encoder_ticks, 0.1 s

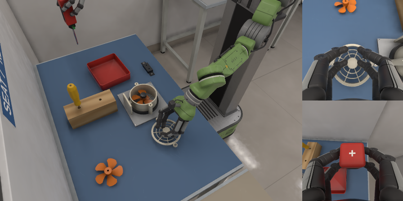R joints 4 9 53 61 35 -95 111, 724 -218 297, 70 6 -71, 8 -100 0, 35, tips 18 -26 146, 18 25 146, -18 25 146, -18 -26 146. L joints 20 -16 40 74 35 -71 86, 581 321 55, 64 0 -77, 0 -100 0, 19, tips 18 17 146, 18 -18 146, -18 -19 147, -18 19 147. Torso joints 762. Base. Camera 819 655 747, -30 -54 -79, -88 48 1
2096,2152,2656,2746,2446,967,3309,35,18,-26,146,18,25,146,-18,25,146,-18,-26,146,2279,1862,2498,2890,2443,1245,3026,19,18,17,146,18,-18,146,-18,-19,147,-18,19,147,762,0,0,2048

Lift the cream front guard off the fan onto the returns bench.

2096,2151,2658,2747,2446,965,3310,20,18,3,132,19,-17,123,-17,-16,125,-17,15,126,2279,1872,2476,2873,2432,1283,3006,19,18,17,146,18,-18,146,-18,-8,144,-18,8,144,762,0,0,2048
